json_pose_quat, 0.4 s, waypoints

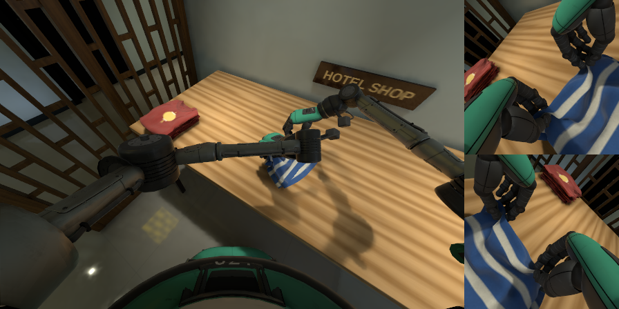R 539 -235 878, -3 7 -100, 31 95 6, 0, tips 17 45 122, 20 59 126, 5 53 123, -13 51 122, -28 53 110. L 448 -146 879, 6 -3 -100, -93 -37 -5, 0, tips 19 -46 121, 23 -60 126, 4 -56 125, -12 -52 122, -28 -54 109. Base. Head 0 48. Camera 115 0 1327, 60 0 -80, 0 -100 0
{"right": {"position": [0.539, -0.235, 0.878], "rotation": [0.021, -0.154, -0.987, -0.032], "gripper": 0.000, "thumb": [0.017, 0.045, 0.122], "index": [0.020, 0.059, 0.126], "middle": [0.005, 0.053, 0.123], "ring": [-0.013, 0.051, 0.122], "little": [-0.028, 0.053, 0.110]}, "left": {"position": [0.448, -0.146, 0.879], "rotation": [0.006, -0.828, 0.559, -0.034], "gripper": 0.000, "thumb": [0.019, -0.046, 0.121], "index": [0.023, -0.060, 0.126], "middle": [0.004, -0.056, 0.125], "ring": [-0.012, -0.052, 0.122], "little": [-0.028, -0.054, 0.109]}, "base": [0.000, 0.000, 0.000], "head": [0.001, 0.839]}

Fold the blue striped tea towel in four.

{"right": {"position": [0.537, -0.239, 0.887], "rotation": [0.017, -0.160, -0.986, -0.035], "thumb": [0.019, 0.067, 0.111], "index": [0.020, 0.040, 0.118], "middle": [0.005, 0.048, 0.121]}, "left": {"position": [0.447, -0.148, 0.888], "rotation": [0.015, -0.824, 0.565, -0.036], "thumb": [0.019, -0.067, 0.110], "index": [0.020, -0.041, 0.118], "middle": [0.004, -0.049, 0.122], "little": [-0.028, -0.053, 0.109]}}
